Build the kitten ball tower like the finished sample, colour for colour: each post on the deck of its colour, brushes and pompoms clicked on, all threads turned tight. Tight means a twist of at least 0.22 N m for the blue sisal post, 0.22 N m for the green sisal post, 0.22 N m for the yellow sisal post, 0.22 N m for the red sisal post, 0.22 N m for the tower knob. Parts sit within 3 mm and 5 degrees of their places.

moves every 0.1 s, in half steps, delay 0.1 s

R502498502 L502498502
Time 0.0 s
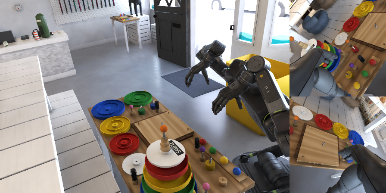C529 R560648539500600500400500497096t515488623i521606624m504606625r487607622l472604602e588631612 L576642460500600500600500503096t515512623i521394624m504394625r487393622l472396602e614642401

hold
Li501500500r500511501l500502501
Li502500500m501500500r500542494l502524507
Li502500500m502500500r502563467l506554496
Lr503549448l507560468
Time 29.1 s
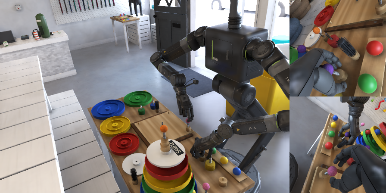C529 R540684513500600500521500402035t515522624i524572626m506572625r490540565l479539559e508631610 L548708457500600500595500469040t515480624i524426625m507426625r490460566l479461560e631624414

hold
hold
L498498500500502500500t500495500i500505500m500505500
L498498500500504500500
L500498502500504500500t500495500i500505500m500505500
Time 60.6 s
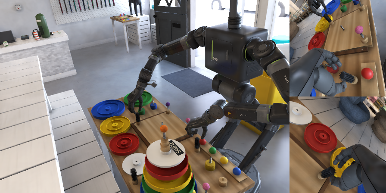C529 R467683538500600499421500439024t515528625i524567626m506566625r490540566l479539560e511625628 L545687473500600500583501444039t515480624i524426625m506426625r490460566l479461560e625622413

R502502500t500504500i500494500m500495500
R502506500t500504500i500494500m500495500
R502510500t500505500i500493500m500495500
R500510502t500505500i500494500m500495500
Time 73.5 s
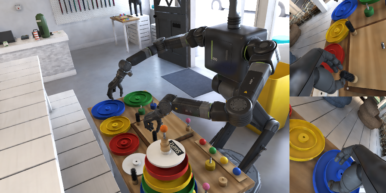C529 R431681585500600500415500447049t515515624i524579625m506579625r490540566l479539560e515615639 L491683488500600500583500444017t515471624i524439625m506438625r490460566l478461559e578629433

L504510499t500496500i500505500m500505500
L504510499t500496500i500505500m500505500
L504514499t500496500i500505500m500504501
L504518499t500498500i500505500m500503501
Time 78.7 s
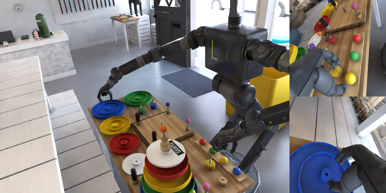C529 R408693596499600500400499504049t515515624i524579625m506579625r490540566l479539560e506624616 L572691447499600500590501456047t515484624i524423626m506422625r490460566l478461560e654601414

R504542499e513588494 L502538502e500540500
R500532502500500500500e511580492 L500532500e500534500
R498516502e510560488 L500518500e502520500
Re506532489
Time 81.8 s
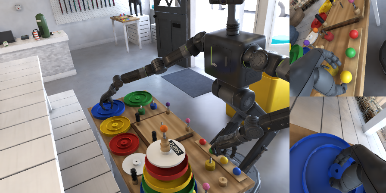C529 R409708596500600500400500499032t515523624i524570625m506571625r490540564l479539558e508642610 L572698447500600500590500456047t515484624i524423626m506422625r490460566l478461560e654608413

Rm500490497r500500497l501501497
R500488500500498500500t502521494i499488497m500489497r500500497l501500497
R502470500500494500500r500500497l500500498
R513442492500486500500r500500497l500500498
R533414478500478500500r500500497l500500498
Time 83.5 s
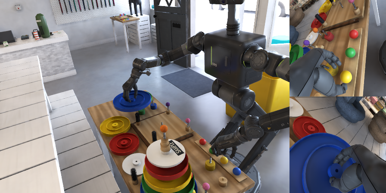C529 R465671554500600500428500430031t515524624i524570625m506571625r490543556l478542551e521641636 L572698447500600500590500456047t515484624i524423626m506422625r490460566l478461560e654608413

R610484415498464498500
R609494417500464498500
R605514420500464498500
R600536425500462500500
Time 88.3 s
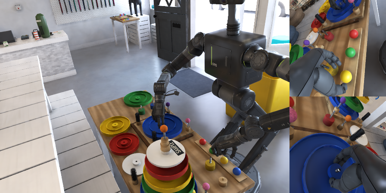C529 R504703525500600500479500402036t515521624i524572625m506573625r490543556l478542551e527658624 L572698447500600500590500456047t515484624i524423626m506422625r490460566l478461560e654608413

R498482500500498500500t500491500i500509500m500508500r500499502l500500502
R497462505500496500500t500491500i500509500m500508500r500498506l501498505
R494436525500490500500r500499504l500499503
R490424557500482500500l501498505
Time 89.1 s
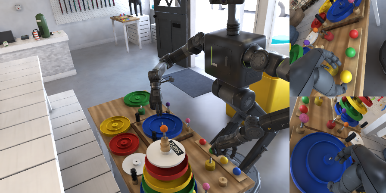C529 R500687545500600500500500400055t515511624i524582625m506582625r490541562l479539558e527638644 L572698447500600500590500456047t515484624i524423626m506422625r490460566l478461560e654608413

R475502639500470500500r500500502
R476504635500470500500r500500502
R477508630500470500500
R477512620500472498500r500499501
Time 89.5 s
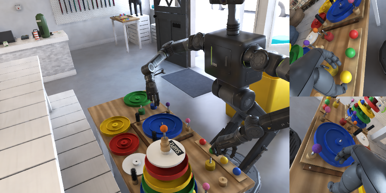C529 R495688574500600500520500402056t515511624i524582625m506582625r490541565l478539559e533622657 L572698448500600500590500456047t515484624i524423626m506422625r490460566l478461560e654608413

R484516590502478498500r500499501
R489518553502486500500
R494514523502492500500
R497504507
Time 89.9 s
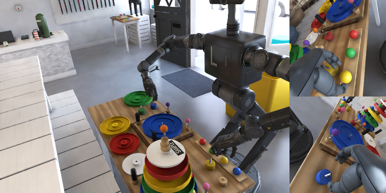C529 R492691589500600500533500405056t515511624i524582625m506582625r490540566l478539559e535619659 L572698448500600500590500456047t515484624i524423626m506422625r490460566l478461560e654608413

hold
hold
hold
hold
R500500498
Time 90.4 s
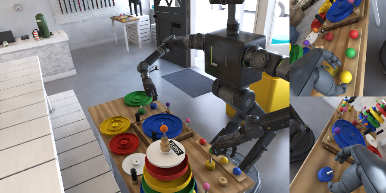C529 R492691590501600500534500406056t515511624i524582625m506582625r490540566l478539559e535619659 L572698448500600500590500456047t515484624i524423626m506422625r490460566l478461560e654608413

hold
R499500496
R500500498
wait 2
R498512498
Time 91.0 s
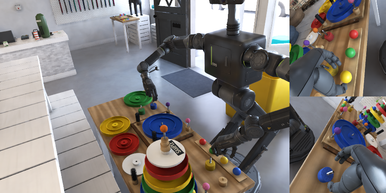C529 R492692590501600500534500406056t515511624i524582625m506582625r490540566l478539559e535619659 L572698448500600500590500456047t515484624i524423626m506422625r490460566l478461560e654608413

R498530498
R498556498
R498572500
R500564500
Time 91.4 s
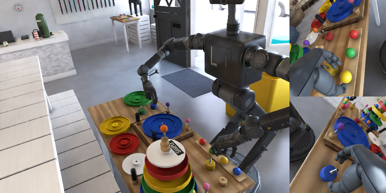C529 R492702590501600500534500406056t515511624i524582625m506582625r490540566l478539559e535626657 L572698448500600500590500456047t515484624i524423626m506422625r490460566l478461560e654608413

R500544500
R500520498
hold
hold
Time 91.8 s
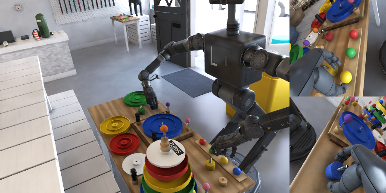C529 R492708590501600500534500406056t515511624i524582625m506582625r490540566l478539559e535630655 L572698448500600500590500456047t515484624i524423626m506422625r490460566l478461560e654608413

hold
R498500500
Rt500505500i500495500m500495500
R498500500500498500500
R500498500500496500500t500505500i500495500m500495500
R500498498500494500500t500504500i500495500m500495500
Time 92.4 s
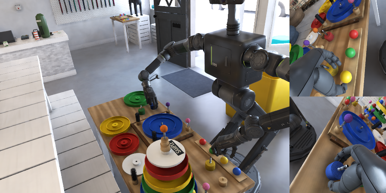C529 R492708590501600500534500406048t515515624i524578625m506578625r490540566l478539559e535630655 L572698448500600500590500456047t515484624i524423626m506422625r490460566l478461560e654608413

Rt500504500i500495500m500495500
R498500500500496500500t500504500i500495500m500495500
R500500500500496500500t500499500i500495500m500501500
Rt501510499i499496499m500496499r500500499l500500499
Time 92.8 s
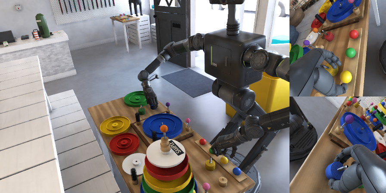C529 R492708590500600500537500407040t515518624i524573625m506573625r490540566l478539559e535630655 L572698447500600500590500456047t515484624i524423626m506422625r490460566l478461560e654608413

Rt502521496i499492498m500491497r500500497l501500497
Rt503530492i499488497m500487496
Ri499487497r500500497l501501497
R498496500t502528492i498485497m499485496r500500497
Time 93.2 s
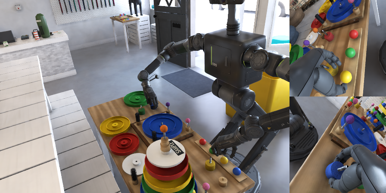C529 R492708590500600500538500408036t516521624i524572625m507572625r490540563l479539557e534631654 L572698448500600500590500456047t515484624i524423626m506422625r490460566l478461560e654608413

R498482500500496500500t501524493i498486497m499487496r500500497l500500498
R499462496500490500500t501519496i498489498m500490498r500500497l500500498
R504432479500476500500m500490497r500500497l500500498
R508412456500464500500t501520495l500501498e473492485
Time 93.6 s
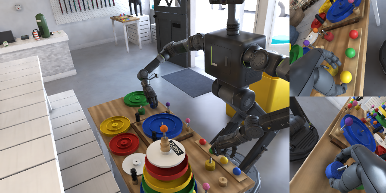C529 R492704590500600500541500409036t515520624i524571625m506572625r490540560l479540554e534629655 L572698448500600500590500456047t515484624i524423626m506422625r490460566l478461560e654608413

R513418425500456500500t501522495r500501498l500501498e458518461
R518440399500452500500t501525493i499488497m500489496e447544434
R523458380500450498500t502528493i499486497m500487496l500501499e439560410
R524470376500450500500t502529491i499486496r499501499l500501499e436556394
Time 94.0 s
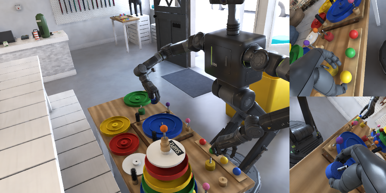C529 R495688573500600500569500428036t515520624i524571625m506572625r491541557l478541552e523635643 L572698448500600500590500456047t515484624i524423626m506422625r490460566l478461560e654608413

R524478376500450500500t502529492
R524484376500450500500r499501499
R524490374500450498500
R526496373500450500500t502526493i498488497m500488496r500502499
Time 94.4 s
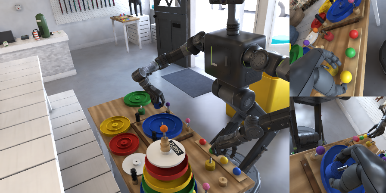C529 R500684551500600500588500452036t515520624i524571625m506571625r490542556l478542551e514642624 L572698447500600500590500456047t515484624i524423626m506422625r490460566l478461560e654608413

R525510382500452500500t502523494i498489498m500489497e467508362
R522524396500456500500t502526493i498488497m499488496e474490379
R514536434500466500500t502529492i498486497m499487496e485490417
R505536471498478500500
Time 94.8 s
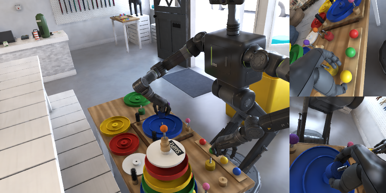C529 R505687524501600501599500488036t515520624i524571625m506572625r490543556l478542551e506643592 L572698447500600500590500456047t515484624i524423626m506422625r490460566l478461560e654608413

R501526496498490500500
Rt502526493i499487497m500488496
R501498504t501520495i499490498m500491497
hold
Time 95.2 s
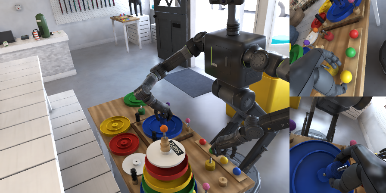C529 R505692522500600500600500495036t515520624i524571625m506572625r490543556l478542551e507644591 L572698447500600500590500455047t515484624i524423626m506422625r490460566l478461560e654608413

hold
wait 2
R501498504
hold
R501498504
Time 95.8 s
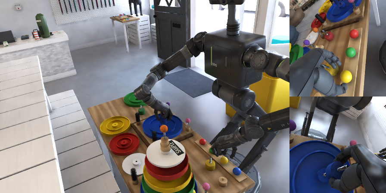C529 R506691522500600500600500495036t515520624i524571626m506572625r490543556l478542551e507644591 L572698447500600500590500456047t515484624i524423626m506422625r490460566l478461560e654608413

hold
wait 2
R497500505
R495500507
R492502510
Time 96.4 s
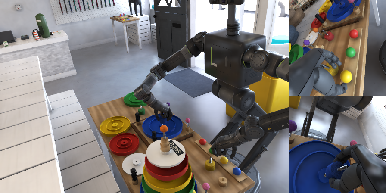C529 R505692523500600500600500495036t515520624i524571626m506572625r490543556l478542551e507644591 L572698447500600500590500456047t515484624i524423626m506422625r490460566l478461560e654608413

R492502510
R492502510
R492502510
R495506507
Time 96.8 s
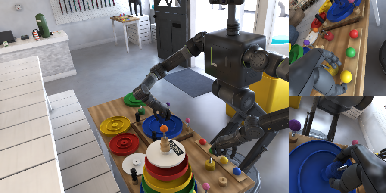C529 R503692525500600500600500495036t515520624i524571626m506572625r490543556l478542551e507644592 L572698447500600500590500456047t515484624i524423626m506422625r490460566l478461560e654608413

R499508504
R500510502
R500510502
R500512502
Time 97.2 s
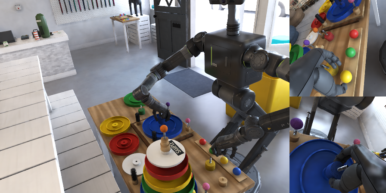C529 R503694525500600500600500495036t515520624i524571626m506572625r490543556l478542551e507645592 L572698447500600500590500456047t515484624i524423626m506422625r490460566l478461560e654608413

R500512502
R500512502
R500510500
hold
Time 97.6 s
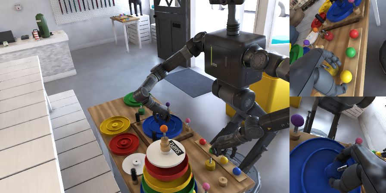C529 R503697525500600500600500495036t515520624i524571626m506572625r490543556l478542551e507646592 L572698447500600500590500456047t515484624i524423626m506422625r490460566l478461560e654608413

R500502502t502523495i498488497m500489497
Rt502526493i498486496m500487496
Rt502528492i498485496m500486495
hold
R498502502500508500500t502526493i498487497m500488496
R498502502500524500500t502524494i498488497
R498502500500548500500t502523494m500489496
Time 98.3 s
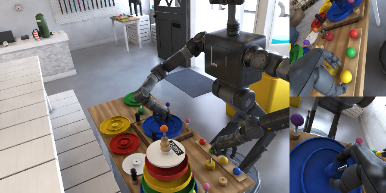C529 R503697525500600501600500491036t515520624i524571625m506572625r490543556l478542551e508646594 L572698447500600500590500456047t515484624i524423626m506422625r490460566l478461560e654608413

R498502500500578500500t502522495m500490497
R498502502498598500500i499489497
R496502503498612500500t501521495e534516595
R496502503498618498500
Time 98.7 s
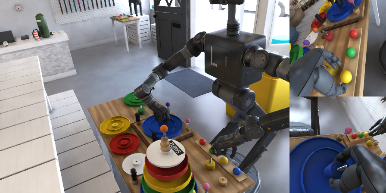C529 R503697525499600501586501448036t515520624i524571625m506572625r490543556l478542551e511649604 L572698447500600500590500456047t515484624i524423626m506422625r490460566l478461560e654608413

R496502503498616498500i498489498
R496502503498614500500t501520495e553526566
R496502501500616500500e578560537
R496502503500618500500e590576512
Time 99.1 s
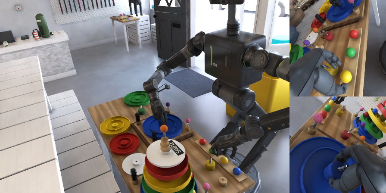C529 R503697525500600501513501401036t515520624i524571625m506572625r490543556l478542551e524656622 L572698447500600500590500456047t515484624i524423626m506422625r490460566l478461560e654608413

R496502503498620500500
R494502503498620502500
R495500505500622502500
R495500505500620500500
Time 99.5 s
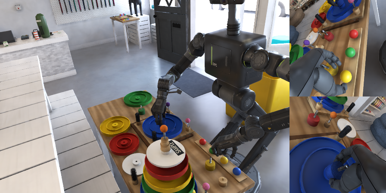C529 R503697525500600500436500423036t515520624i524571625m506572625r490543556l478542551e540670616 L572698447500600500590500456047t515484624i524423626m506422625r490460566l478461560e654608413

R495500505500614500500
R497500505500600502500
R497500505502576502500
R497500505502550502500t500516497i499492498m500493498e507508452
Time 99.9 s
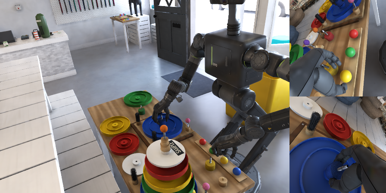C529 R503697525500600499401500487036t515520624i524571625m506571625r490543556l478542551e551679597 L572698447500600500590500456047t515484624i524423626m506422625r490460566l478461560e654608413

R497500505502524500500t500515497
Rt500517497i499491498
R496500503500500500500t500520496i498490498m499492498
Rt500521495m499491497
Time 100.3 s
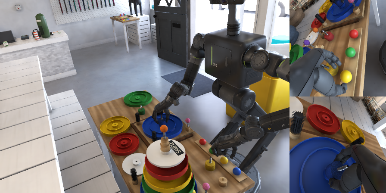C529 R503697525500600500400500503036t516520624i524571625m507571625r490543556l478542551e551679594 L572698447500600500590500456047t515484624i524423626m506422625r490460566l478461560e654608413

R498498502500500500500
hold
R498500502
hold
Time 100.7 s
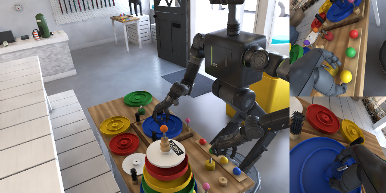C529 R503697525500600499400500504036t516520624i524571625m506571625r490543556l478542551e551679594 L572698447500600500590500456047t515484624i524423626m506422625r490460566l478461560e654608413

Rt500519496i499490498
R498500502500496500500t500509499i499495499m500496499
R498500502500494500500t500499500i499500500m500500501
R498500502500482500500i500501500m500501500
R498500502500466500500t500499500i500502500m500502500
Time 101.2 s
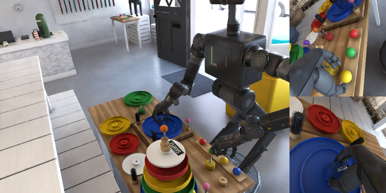C529 R503697526500600500400500500039t516518624i523573626m506572626r490543556l478542551e551679596 L572698447500600500590500456047t515484624i524423626m506422625r490460566l478461560e654608413

R498500502500440500500t500498500i500502500m500502500
R498498500500412500500t500497500i500503500m500503500
R498498500500392500500t499497500i500504500m500505500r500499502l500500502e440450605
R500498500498382500500t499499500i500504500r500498506l501498505
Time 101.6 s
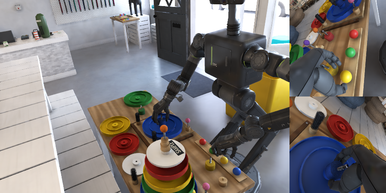C529 R503697526500600501410501456044t516516624i524576626m506575626r490543556l478542551e546676606 L572698447500600500590500456047t515484624i524423626m506422625r490460566l478461560e654608413

R500498500498380498500i500502500r500498504l501497505
R500496500498382498500r500497504l501498505
R496496501498382498500r500498504l500500503
R496496501498384498500l500500502e434444496
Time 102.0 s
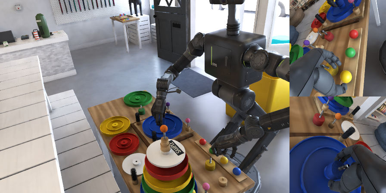C529 R503698526500600501472501404048t515515624i524578626m506578626r490540562l479539557e531662622 L572698447500600500590500456047t515484624i524423626m506422625r490460566l478461560e654608413

R496496499498386498500l500500502
R500496498498382498500r500501502
R500498498498378498500
R500498498500376498500
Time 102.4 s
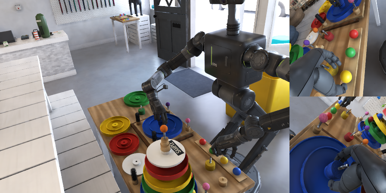C529 R503697526499600501559501419048t515515624i524578626m506578626r490540565l478539559e516652613 L572698447500600500590500456047t515484624i524423626m506422625r490460566l478461560e654608413

R500496500500376498500
R500496500500384498500
R500496500500396500500
R500498500502420500500e478472433
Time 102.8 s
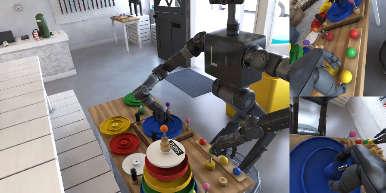C529 R503697525500600500599500488048t515515624i524578626m506578626r490540566l478539560e509647594 L572698447500600500590500456047t515484624i524423626m506422625r490460566l478461560e654608413

R500498502502448500500e480470459
R498498502500476500500
R498498502
hold
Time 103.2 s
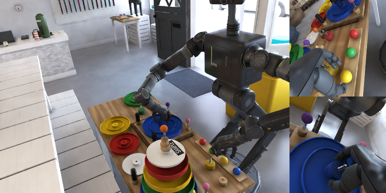C529 R503697525500600500599500511048t515515624i524578626m506578626r490540566l478539560e506643589 L572698447500600500590500456047t515484624i524423626m506422625r490460566l478461560e654608413

hold
R500500502500502500500t500502500i500498500m500498500
R500500502500504500500t500505500i500495500m500495500
R500498502500504500500i500495500m500495500
R500498502500508500500t500504500i500495500m500495500
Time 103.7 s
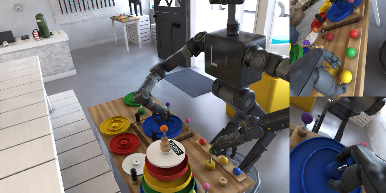C529 R503697525500600500600500509042t515518624i524575626m506576626r490540566l478539560e506644589 L572698447500600500590500456047t515484624i524423626m506422625r490460566l478461560e654608413

R500498502500522500500t500499500i500499500m500499500
R500498502500540500500t500507499i500496499m500496499r500500499l501500499
R500500502500568500500t501515497i499493498m500493497r500500497l501500497
R500500502500594500500t502521495i499491498m500491497
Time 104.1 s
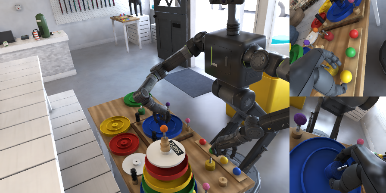C529 R503697525500600501599500489038t514520624i524573625m506573626r490540565l479539559e508646595 L572698447500600500590500456047t515484624i524423626m506422625r490460566l478461560e654608413

R500498502500612500500r500500497l500500497
R500498502500620500500i499490498m500491497r500500497e535514603
R500498500498620500500l501500498
R502498500498618500500t503519496r500500497l501501498
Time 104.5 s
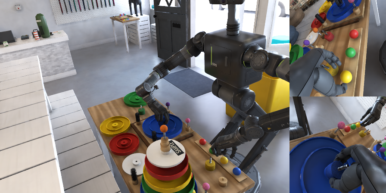C529 R503697525500600501571501430036t514521624i524572625m506572625r490540561l479540556e513649610 L572698447500600500590500456047t515484624i524423626m506422625r490460566l478461560e654608413

R502498500498612500500e565544555
R502498500500612500500m500491498r500501497l500500498e579566530
R500498500500614500500
R500498500500614502500l500501498e573566487
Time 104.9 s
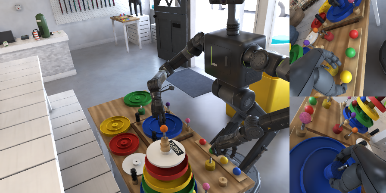C529 R503697525501600500498500400036t514521624i524572625m506572625r490540558l479540553e525656622 L572698447500600500590500456047t515484624i524423626m506422625r490460566l478461560e654608413

R500498500500618502500
R500498498500622500500t503520495r499501499l500501499
R500498498500622500500
R500498500500616500500
